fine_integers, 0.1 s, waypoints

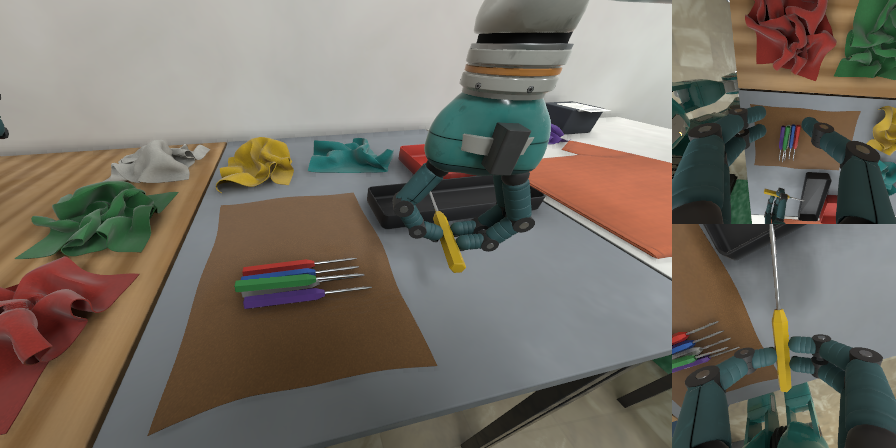R 363 -180 69, -1 0 -100, -34 -94 0, 11, tips 0 -15 129, 12 12 130, -12 13 130. L 370 171 210, -1 0 -100, 100 0 -1, 39, tips 0 29 145, 12 -28 146, -12 -28 146. Base. Head -12 38. Camera 193 -18 248, 77 -17 -61, -21 -98 0
36256,-18029,6873,-30936,5464,152,1065,0,-1525,12939,1151,1233,13024,-1152,1267,13031,36972,17142,20978,-22199,-22137,136,3913,0,2858,14515,1152,-2764,14625,-1151,-2764,14625,0,0,0,-2107,6608

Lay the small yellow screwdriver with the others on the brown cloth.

37246,-12918,6718,-29497,10919,36,0,0,-1327,12797,1151,1163,12989,-1151,1101,12978,36960,17091,20997,-22247,-22108,120,3954,0,2875,14518,1152,-2802,14633,-1152,-2802,14632,-1,13,-5,-2245,6546
